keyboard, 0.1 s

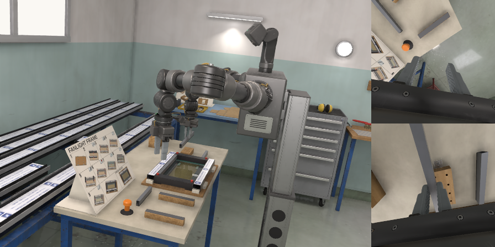R 83 664 2228, 0 100 0, 97 0 -25, 15. L -49 468 1296, 0 100 0, 47 0 -88, 54. Base. Camera 1593, 3 25 97, 99 -11 0

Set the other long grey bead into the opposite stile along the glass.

R> d2 r2 s15 x15
